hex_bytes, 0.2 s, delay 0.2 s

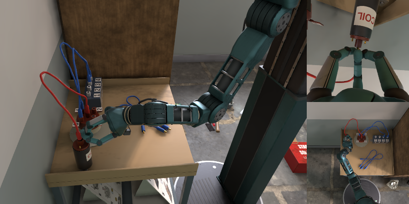R -190 565 537, -89 36 -27, 18 -28 -94, 3, tips 0 -13 152, -1 0 141, 14 -8 126. Base. Camera 705, 3 62 79, 100 -5 0

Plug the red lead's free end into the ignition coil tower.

7AE8087CA800800800F85800800800800800800800800800800800800
